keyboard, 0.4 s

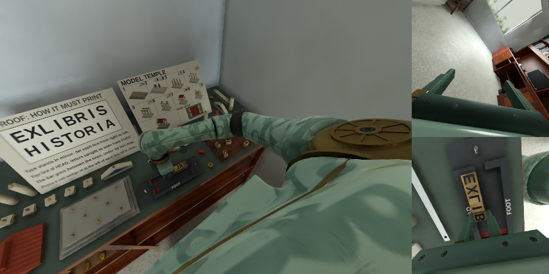R -160 550 251, 1 100 -1, 52 -1 -85, 25. L -239 756 -381, 29 25 -92, -66 -65 -38, 110. Base. Head -38 51. Camera 1382, 0 78 63, 100 0 0

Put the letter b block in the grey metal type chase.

R> f1 w2 x9
